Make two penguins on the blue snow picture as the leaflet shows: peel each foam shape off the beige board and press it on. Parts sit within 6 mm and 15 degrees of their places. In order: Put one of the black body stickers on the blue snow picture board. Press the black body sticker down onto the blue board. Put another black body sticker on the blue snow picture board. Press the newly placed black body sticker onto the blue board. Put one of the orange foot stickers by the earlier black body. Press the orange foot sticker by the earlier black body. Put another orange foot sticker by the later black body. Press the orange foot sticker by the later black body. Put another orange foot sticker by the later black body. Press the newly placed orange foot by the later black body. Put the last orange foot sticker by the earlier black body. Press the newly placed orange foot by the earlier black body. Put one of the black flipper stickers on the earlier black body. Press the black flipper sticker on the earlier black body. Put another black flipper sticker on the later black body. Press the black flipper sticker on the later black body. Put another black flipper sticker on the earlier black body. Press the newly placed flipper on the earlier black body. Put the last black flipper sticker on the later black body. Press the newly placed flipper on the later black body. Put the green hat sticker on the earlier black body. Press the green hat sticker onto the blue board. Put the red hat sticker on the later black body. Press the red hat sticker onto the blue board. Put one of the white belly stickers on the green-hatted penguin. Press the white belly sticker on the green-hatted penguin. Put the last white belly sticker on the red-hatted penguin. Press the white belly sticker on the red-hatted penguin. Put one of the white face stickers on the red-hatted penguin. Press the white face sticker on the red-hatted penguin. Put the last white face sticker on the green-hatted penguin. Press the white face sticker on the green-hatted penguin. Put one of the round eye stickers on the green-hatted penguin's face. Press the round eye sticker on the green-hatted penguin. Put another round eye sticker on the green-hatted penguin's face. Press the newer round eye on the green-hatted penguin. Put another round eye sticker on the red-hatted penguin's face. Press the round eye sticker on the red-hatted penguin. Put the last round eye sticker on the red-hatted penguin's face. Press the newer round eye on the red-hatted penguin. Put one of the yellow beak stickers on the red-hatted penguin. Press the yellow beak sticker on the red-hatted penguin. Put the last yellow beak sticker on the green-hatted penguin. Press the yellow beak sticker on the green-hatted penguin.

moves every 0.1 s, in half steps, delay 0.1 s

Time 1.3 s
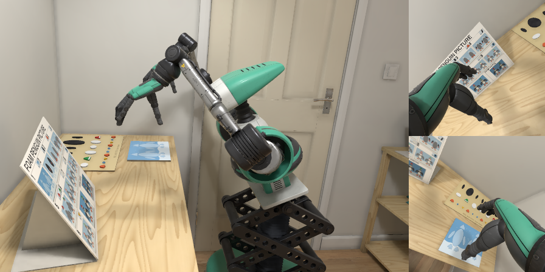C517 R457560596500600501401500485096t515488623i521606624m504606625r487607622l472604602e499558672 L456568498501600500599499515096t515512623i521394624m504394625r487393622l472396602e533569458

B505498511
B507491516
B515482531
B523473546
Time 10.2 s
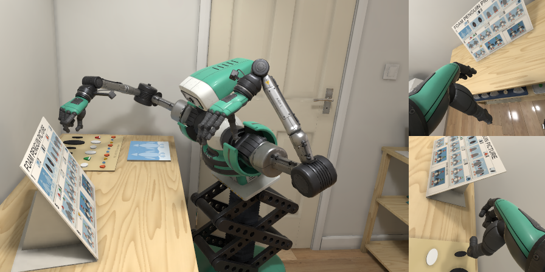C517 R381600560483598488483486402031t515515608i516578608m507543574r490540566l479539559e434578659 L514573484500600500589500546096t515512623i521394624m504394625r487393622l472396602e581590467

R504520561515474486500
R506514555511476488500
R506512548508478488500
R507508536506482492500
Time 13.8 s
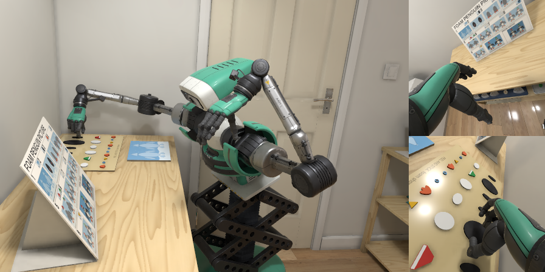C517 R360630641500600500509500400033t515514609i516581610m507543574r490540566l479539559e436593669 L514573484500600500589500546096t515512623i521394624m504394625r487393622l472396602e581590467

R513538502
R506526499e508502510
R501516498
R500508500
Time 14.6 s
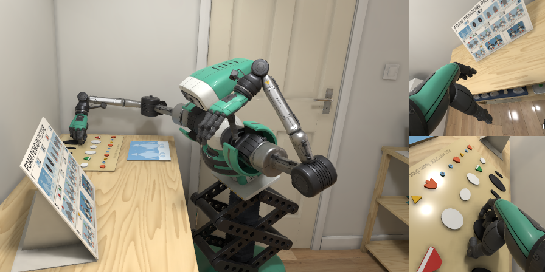C517 R361639641500600500509500400033t515514609i516581610m507543574r490540566l479539559e438595672 L514573484500600500589500546096t515512623i521394624m504394625r487393622l472396602e581590467

R502502501
R502504501
hold
Ri499500501
hold
Rt500499501
R499504502
hold
R499504502
R499500502
R494496501t500499500
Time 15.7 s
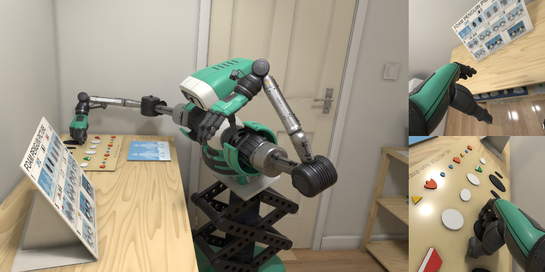C517 R362638641500600500509500400033t515513610i515580610m507543574r490540566l479539559e438595672 L514573484500600500589500546096t515512623i521394624m504394625r487393622l472396602e581590467

R487496498
R483498493
R489504495
R496508499
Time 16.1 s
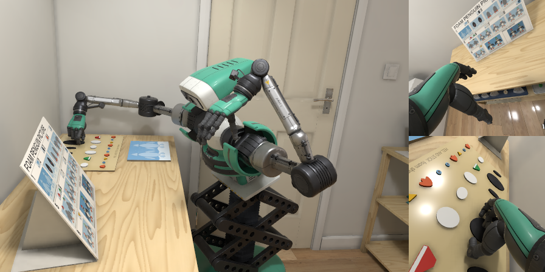C517 R359638640501600500509500400034t515513609i515581611m507543574r490540566l479539559e435594668 L514573484500600500589500546096t515512623i521394624m504394625r487393622l472396602e581590467

R499508502
L500500500
Rt500501500
Rt501504497i501497497
Rt501509497i501492497
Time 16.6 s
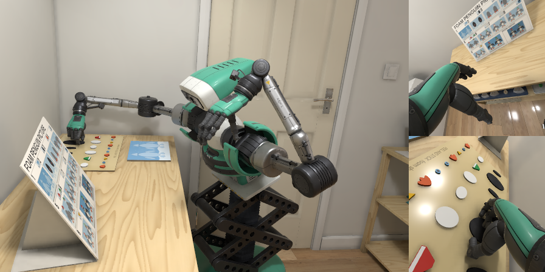C517 R359639640500600500509500400034t515513609i515580610m507543574r490540566l479539559e435595667 L515573484500600500589500546096t515512623i521394624m504394625r487393622l472396602e581590467

Rt502512498i502488498
Rt500504500i500499500
Rt499502500i500497499m500500499r500500499l500500499
Rt500505499i501493498m500500497r500500497l501500497
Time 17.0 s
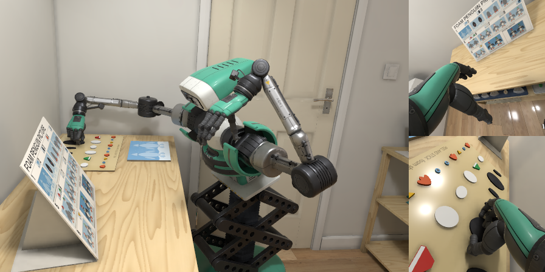C517 R359639640500600500509500400027t516518608i516578608m507543574r490540566l479539559e435595667 L514573484500600500589500546096t515512623i521394624m504394625r487393622l472396602e581590467

Rt500505499i501492498
Rt500507498i501491497m500500497r500500497l501501497
Rt500508497i501490497m500500497r500500497
Rm500500497l500500498
R501498503m500500497r500500497l500500498
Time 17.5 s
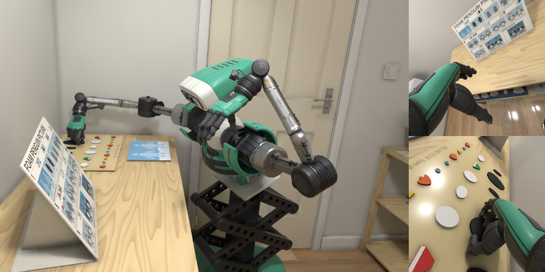C517 R359639640500600500509500400027t517518607i516577608m507543570r490540562l479540555e435595667 L514573484500600500589500546096t515512623i521394624m504394625r487393622l472396602e581590467

hold
R500496500m500500497r500501497l500501498
R500494500
Rm500500497l500501498
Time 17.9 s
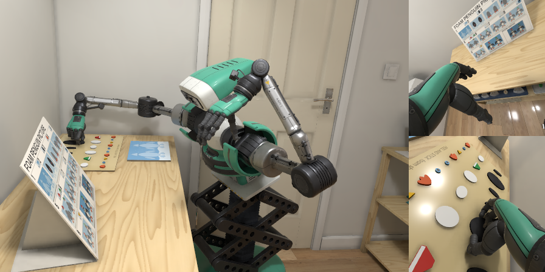C517 R359639640501600500509500400027t517519607i516578608m507543566r490540559l478540553e435595667 L514573484500600500589500546096t515512623i521394624m504394625r487393622l472396602e581590467

Rm500501498r500501499
R500496500t500504500i500497500l500501499
Ri500499501m500501499r500501499
R500494500t501503500i500498501m500501499r499501499
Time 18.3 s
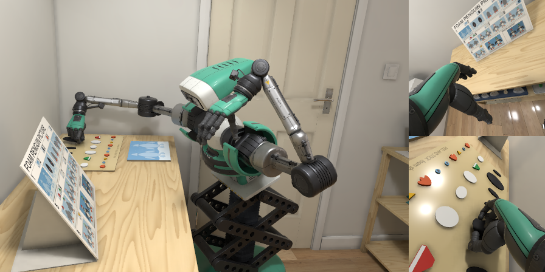C517 R359638640500600500509500400016t516526605i517569606m507544563r490541557l478542551e435595667 L514573484500600500589500546096t515512623i521394624m504394625r487393622l472396602e581590467

R500494500t501503500i501496500r499501499
R501492498t501504499i501495499r500501499
R503488499t500504499i500495499
R502482501t500504499i500496499r500501500
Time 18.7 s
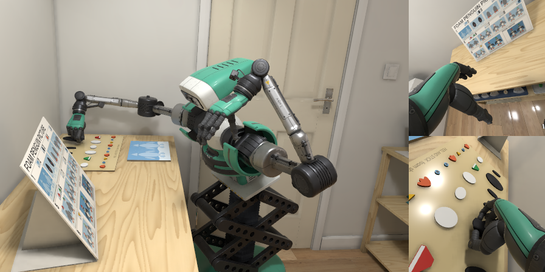C517 R359637640500600500509500400012t517528605i518566607m507545563r490542556l478542551e435594667 L514573484500600500589500546096t515512623i521394624m504394625r487393622l472396602e581590467

R500478500t500502500i500498500
R500478500m500500501
Rm500499502r500499502l501499501
Ri500499500m500499503r500499503l501499502
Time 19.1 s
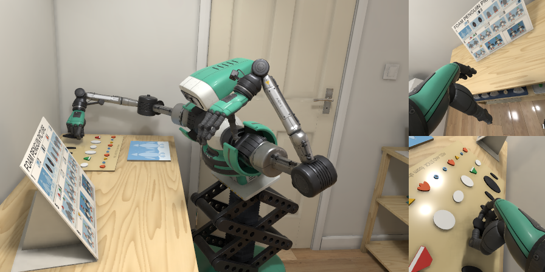C517 R359633640500600500509500400009t517530605i518564607m507545563r490543556l478542551e435593667 L514573484500600500589500546096t515512623i521394624m504394625r487393622l472396602e581590467

R500498500t501501500m500499504r500499503l501499503
R500498500i500499500m500500504r500499503l500499503
Rt500500501m500500504r500499503l500499503
R500494500m500500503r500499503
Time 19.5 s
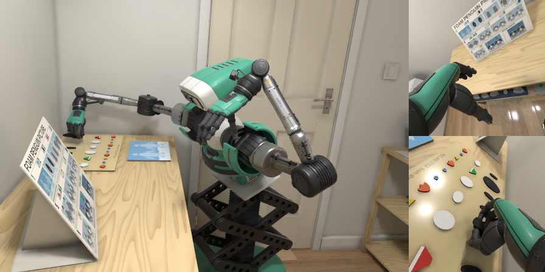C517 R359633640500600500509500400009t518531606i518564607m507544567r490542560l479541554e435593667 L514573484500600500589500546096t515512623i521394624m504394625r487393622l472396602e581590467

R500492500i500499500m500500503l501499502
R500492500r500500502
Rm500500502l500500502
Rt500500499i500499500
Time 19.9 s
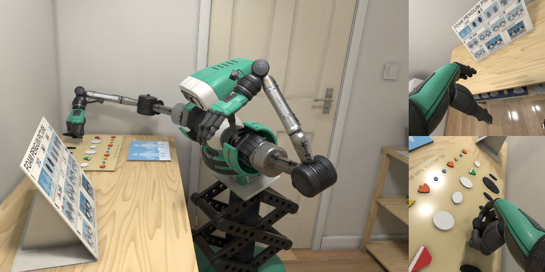C517 R359631640500600500509500400010t518529607i517565608m507544571r490541563l479539557e434592666 L514573484500600500589500546096t515512623i521394624m504394625r487393622l472396602e581590467

Rr500500501l500500501
B500501500
Rm500500501 B502507497
Rr500500501 B505519491
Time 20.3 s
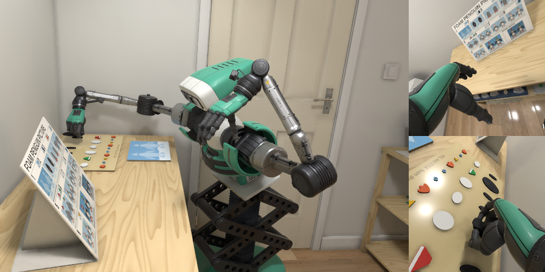C517 R359631640500600500509500400010t518529606i517565608m507544572r490541564l478539558e435592666 L514573484500600500589500546096t515512623i521394624m504394625r487393622l472396602e581590467

B509534484
B513545478
B516553474
B517557472
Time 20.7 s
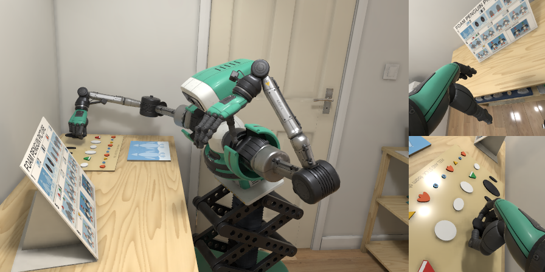C517 R364631636501600500504500400010t518529606i517565608m507544573r490541565l479539558e440592658 L512573473500600500591500542096t515512623i521394624m504394625r487393622l472396602e578590453

B517558471
B516555472
B513548476
B510538482
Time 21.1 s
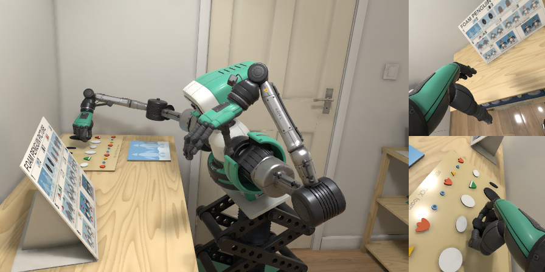C517 R372631626500600500496500400010t518529606i517565608m507544573r490541565l479539558e450592642 L507573451500600500594500534096t515512623i521394624m504394625r487393622l472396602e571590427

B507525488
hold
hold
hold
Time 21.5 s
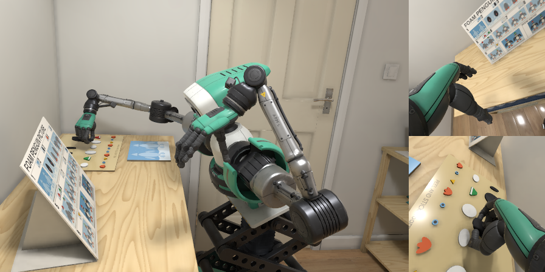C517 R376631621500600501492501400010t518529606i517565608m507544573r490541565l479539558e455592635 L503573441500600500595500531096t515512623i521394624m504394625r487393622l472396602e567590415

hold
hold
hold
hold
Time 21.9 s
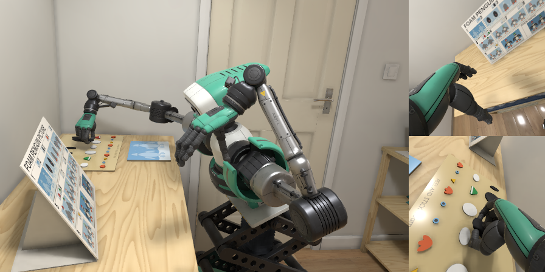C517 R376631621501600500492500400010t518529606i517565608m507544573r490541565l479539558e455592635 L504573442500600500595500531096t515512623i521394624m504394625r487393622l472396602e567590415

hold
hold
hold
R522494507500498500500
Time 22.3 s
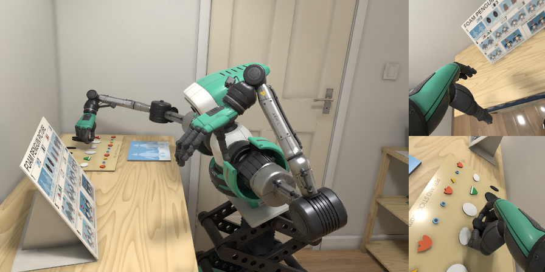C517 R376631622501600500492500400010t518529606i517565608m507544573r490541565l479539558e455592635 L504573442500600500595500531096t515512623i521394624m504394625r487393622l472396602e567590415

R548488518500496500500
R576486527500494500500
R594488533500492500500
R603490537500492500500
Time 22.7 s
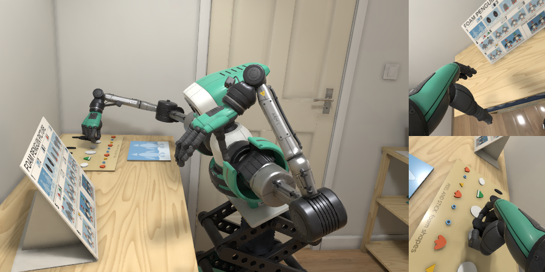C517 R384630625500600501495501400010t518529606i517565608m507544573r490541565l479539558e463593644 L503573442500600500595500531096t515512623i521394624m504394625r487393622l472396602e567590415

R603492537498492499500
R603494537498492499500
R602494538498490499500
R602496538499490497500e587516532
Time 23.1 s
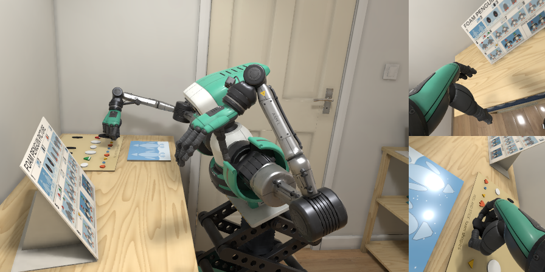C517 R406628632499600501501501400010t518529606i517565608m507544573r490541565l479539558e483596657 L504573442500600500595500531096t515512623i521394624m504394625r487393622l472396602e567590415

R603496537499492497500e588522524
R603498537499492497500
R603502537498490499500
R603504537498490499500
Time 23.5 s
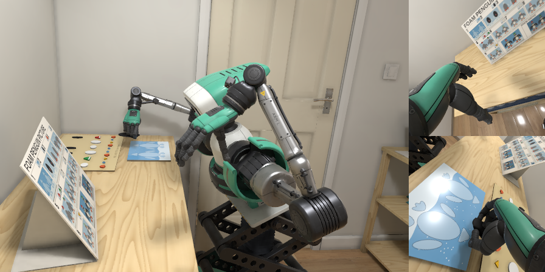C517 R428627640499600501507501400010t518529606i517565608m507544573r490541565l479539558e502600663 L504573442500600500595500531096t515512623i521394624m504394625r487393622l472396602e567590415

R599508536499492497500e585502500
R579516530499494497500e573490496
R557520519501494498500e557480495
R531512511e531484497
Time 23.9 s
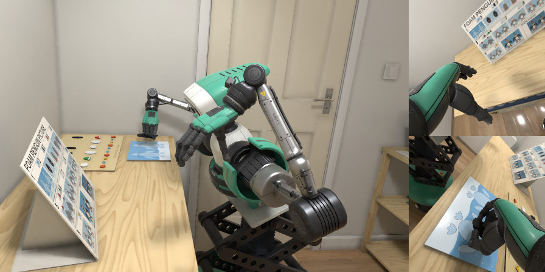C517 R449630648499600501513501401010t518529606i517565608m507544573r490541565l479539558e523600662 L504573442500600500595500531096t515512623i521394624m504394625r487393622l472396602e567590415

hold
R502500501498500499500
hold
R500502500
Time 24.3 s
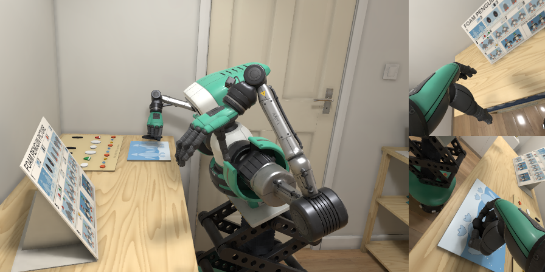C517 R451631649500600501514501401010t518529606i517565608m507544573r490541565l479539558e524599662 L504573442500600500595500531096t515512623i521394624m504394625r487393622l472396602e567590415

R497518498500498500500
R495534497
R497534498498498499500
R498526499
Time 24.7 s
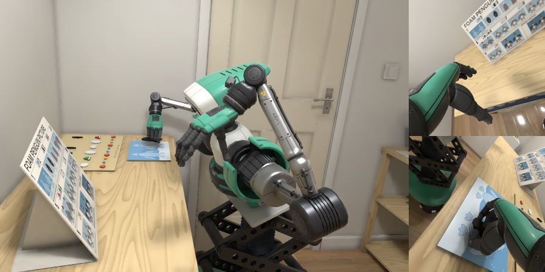C517 R451635648500600501515501401010t518529606i517565608m507544573r490541565l479539558e524599662 L504573442500600500595500531096t515512623i521394624m504394625r487393622l472396602e567590415

R500516500500500500500
R500510500
R500506500
hold
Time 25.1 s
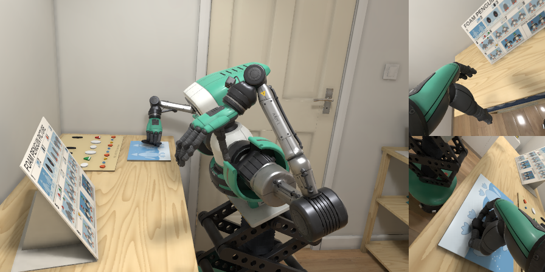C517 R450639648500600500515500401010t518529606i517565608m507544572r490541565l479539558e524599662 L504573442500600500595500531096t515512623i521394624m504394625r487393622l472396602e567590415

hold
R499502502
R499500502
Ri500500499m500500501
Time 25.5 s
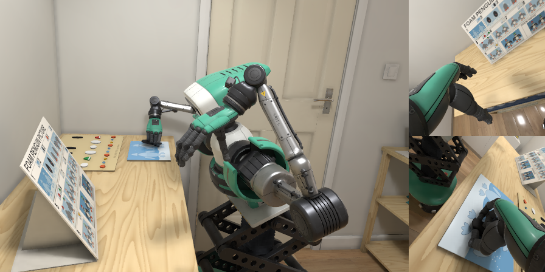C517 R450639648500600500516500401010t518529606i517565608m507544572r490541565l479539558e524599662 L504573442500600500595500531096t515512623i521394624m504394625r487393622l472396602e567590415

R500500500t500499500i500501500m500501500
Rt500498500i500501500m500501500
Rt500497500i500502500m500500499
Rt500497500i500503500m500499500
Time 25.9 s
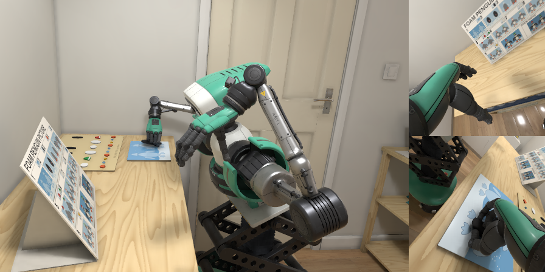C517 R450639648500600500515500401013t518528606i517566608m507544572r490541565l479539558e524599662 L504573442500600500595500531096t515512623i521394624m504394625r487393622l472396602e567590415

Rt499494501i499506500m500499501
Rt498489501i499511499m500500502l500500501
Rt497488502i498513500r500500501
Rt498490501
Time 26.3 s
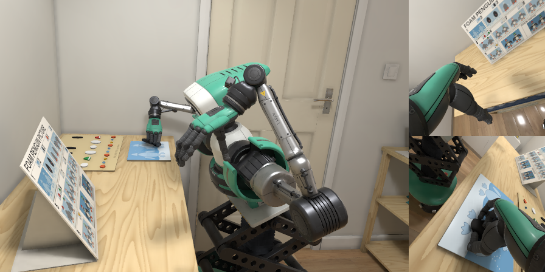C517 R450639648500600500515500401023t517521607i517573608m507544573r490541565l478539558e524599662 L504573442500600500595500531096t515512623i521394624m504394625r487393622l472396602e567590415

Ri499502501m500500501
Rt500497500i500498500
hold
Rt500499500
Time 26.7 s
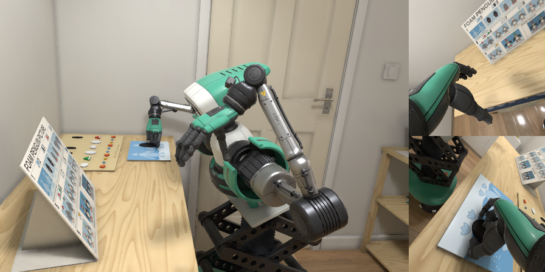C517 R450639648500600501515501401035t515512608i515580608m507544574r490541566l478539559e524599662 L504573442500600500595500531096t515512623i521394624m504394625r487393622l472396602e567590415

Rt501500500
hold
hold
Rt501501500
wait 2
R502500501t501501500
R502488501
R498478503t501501501
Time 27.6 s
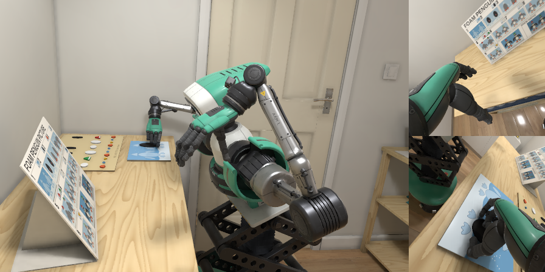C517 R450639648500600501516501401032t516514608i516579608m507544574r490541566l478539559e524599662 L504573442500600500595500531096t515512623i521394624m504394625r487393622l472396602e567590415

R482478512t500501500
R465486522502500501500
R458496527509500501500
R460502526516500501500
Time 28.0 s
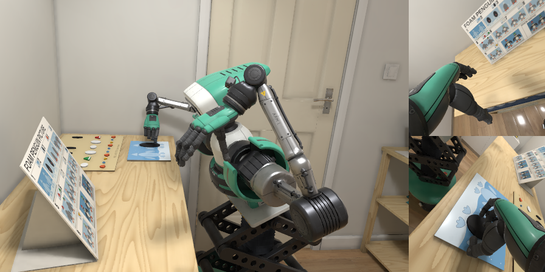C517 R446635652500600501515501401031t516515608i516579608m507544574r490541566l478539559e520598663 L504573442500600500595500531096t515512623i521394624m504394625r487393622l472396602e567590415

R474502516
R491500506506500502500
hold
hold
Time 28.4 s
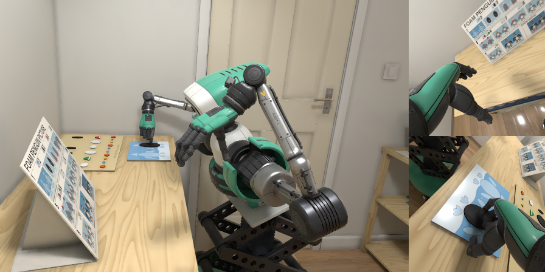C517 R441635655499600508515508402031t516515608i516579608m507544574r490541566l478539559e515597663 L504573442500600500595500531096t515512623i521394624m504394625r487393622l472396602e567590415

R501504498
R500510500
R500512500
R500510500
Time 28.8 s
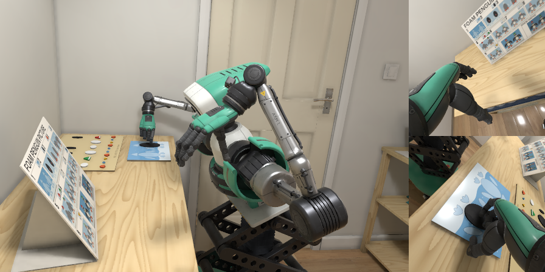C517 R441637655499600509515509402031t516515608i516579608m507544574r490541566l478539559e515597663 L504573442500600500595500531096t515512623i521394624m504394625r487393622l472396602e567590415

R500508500
R502510501i500500501
hold
hold
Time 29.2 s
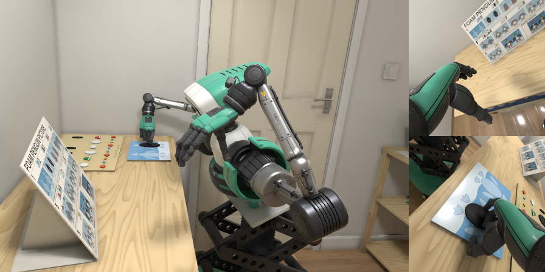C517 R441638654499600508515508401030t516515608i516578607m507544574r490541566l478539559e515597663 L504573442500600500595500531096t515512623i521394624m504394625r487393622l472396602e567590415

Ri500501503
hold
Ri499502503
Ri499502503
R501506503
R501496503i499503504
R499484502t499498502i499505506
R486474488500500500500
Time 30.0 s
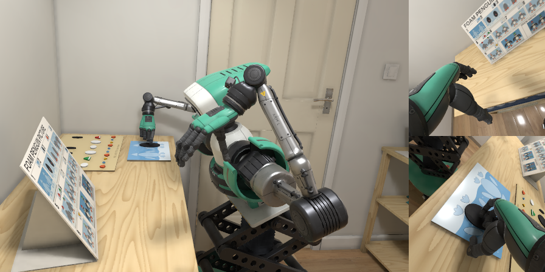C517 R441636655499600508515508401031t516515608i515579610m507544574r490541566l478539559e515597663 L504573442500600500595500531096t515512623i521394624m504394625r487393622l472396602e567590415

R470468473i500501501
R448470452500504500500i500498498e448504498
R431478438497506501500
R422482430497506501500
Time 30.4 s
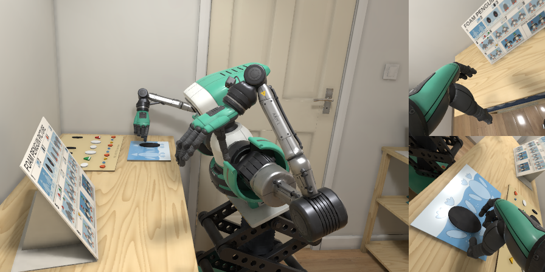C517 R433630647499600507513507401034t515513610i515581612m507544574r490541566l478539559e509597663 L504573442500600500595500531096t515512623i521394624m504394625r487393622l472396602e567590415

R423486428497506501500i500500499
R423490428497506501500
R421492427497506501500
R421496427499506502500
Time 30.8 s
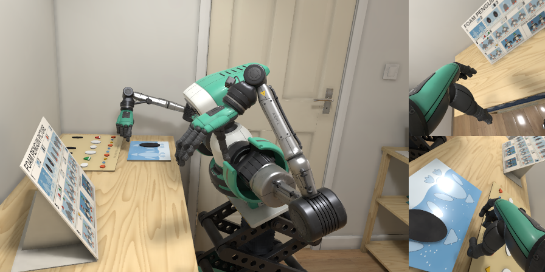C517 R414627630500600505509505400034t515513610i515580610m507544574r490541566l478539559e488596659 L504573442500600500595500531096t515512623i521394624m504394625r487393622l472396602e567590415

R420498429499506502500
R420498429497506501500
R421498427496506502500e427492458
R421500427498506503500
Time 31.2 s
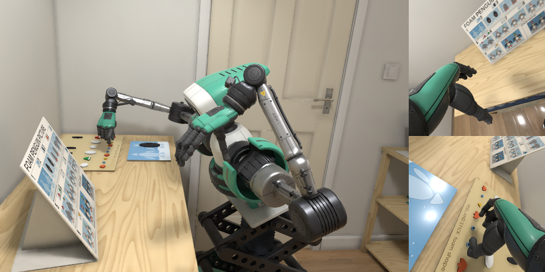C517 R399627616501600503505503400034t515513610i515580610m507544574r490541566l478539559e476596653 L504573442500600500595500531096t515512623i521394624m504394625r487393622l472396602e567590415

R422500430498506503500
R422506430497506501500
R420508429497506501500
R420510429499506502500
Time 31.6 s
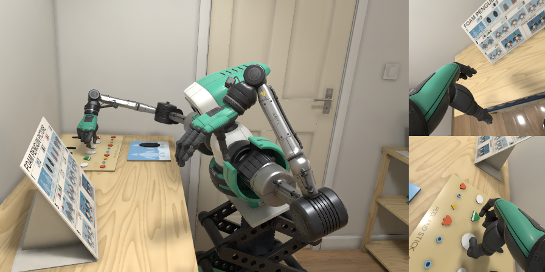C517 R383628601501600501501501400034t515513610i515580610m507544574r490541566l478539559e460595641 L504573442500600500595500531096t515512623i521394624m504394625r487393622l472396602e567590415

R424512431498506503500e439490412
R439518444
R455518462501504503500
R475516483
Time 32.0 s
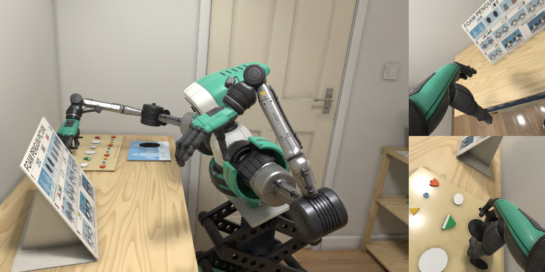C517 R367631586501600500497500400034t515513610i515580610m507544574r490541566l478539559e446594620 L504573442500600500595500531096t515512623i521394624m504394625r487393622l472396602e567590415

hold
hold
hold
R500498500
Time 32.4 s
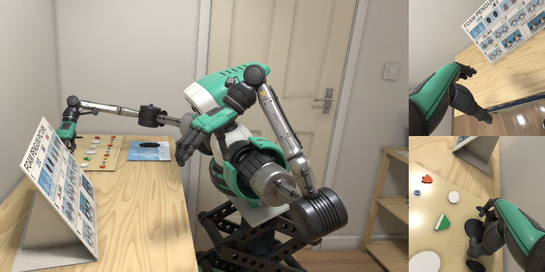C517 R366632586500600500496500400034t515513610i515580610m507544574r490541566l478539559e445594618 L504573442500600500595500531096t515512623i521394624m504394625r487393622l472396602e567590415

hold
R501508498
R503522495
R503530495
R502526497
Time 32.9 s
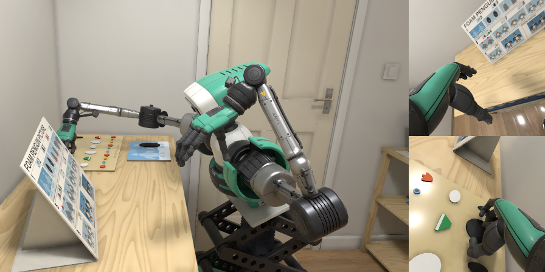C517 R367635585500600500496500400034t515513610i515580610m507544574r490541566l478539559e445595619 L504573442500600500595500531096t515512623i521394624m504394625r487393622l472396602e567590415

R500520500
R500512500
R500508500502498501500
hold
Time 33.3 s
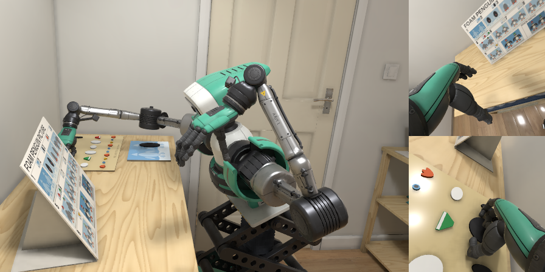C517 R367639585500600500496500400034t515513609i515580610m507544574r490541566l478539559e445597620 L504573442500600500595500531096t515512623i521394624m504394625r487393622l472396602e567590415

R500506500500500500500
hold
Ri500500501
hold
